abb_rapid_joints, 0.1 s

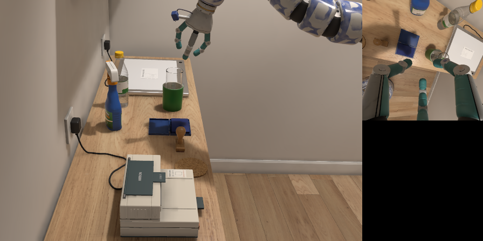R joints 87 10 -31 22 121 34 -121, 413 -850 276, 6 -34 -94, -82 -55 15, 51, tips 0 -34 147, 29 17 147, -29 17 147. Torso joints 778. Camera 1360 -42 672, -67 -58 -47, -67 74 5
MoveAbsJ [87.4,10.4,-31.0,22.4,120.7,33.5,-121.2], vmax, fine, tool0;
g_MoveTo 51.3;
Set_thumb [0.0,-33.7,146.8];
Set_index [28.9,17.1,146.8];
Set_middle [-28.9,17.1,146.8];
Set_torso [778.2];

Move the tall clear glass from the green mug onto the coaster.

MoveAbsJ [96.7,11.1,-30.0,20.4,128.8,33.1,-129.1], vmax, fine, tool0;
g_MoveTo 51.6;
Set_thumb [0.0,-33.7,146.9];
Set_index [29.2,17.4,146.9];
Set_middle [-29.2,17.4,146.9];
